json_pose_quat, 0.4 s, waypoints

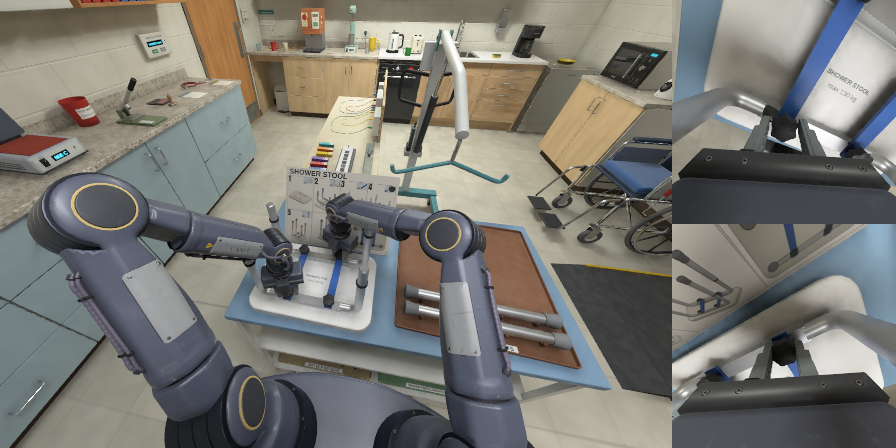R 537 89 71, 0 1 -100, -42 -91 0, 30. L 372 224 72, 0 0 -100, 34 -94 0, 41. Base. Camera 53 16 727, 69 12 -71, 18 -98 0
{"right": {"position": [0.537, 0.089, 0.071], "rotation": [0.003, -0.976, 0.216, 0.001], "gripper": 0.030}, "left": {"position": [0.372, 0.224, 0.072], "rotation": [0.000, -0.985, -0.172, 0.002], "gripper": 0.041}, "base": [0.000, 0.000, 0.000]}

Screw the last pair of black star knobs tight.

{"right": {"position": [0.537, 0.088, 0.073], "rotation": [0.002, -0.891, 0.453, 0.001], "gripper": 0.045}, "left": {"position": [0.371, 0.223, 0.073], "rotation": [-0.001, -0.911, -0.413, 0.000], "gripper": 0.001}}
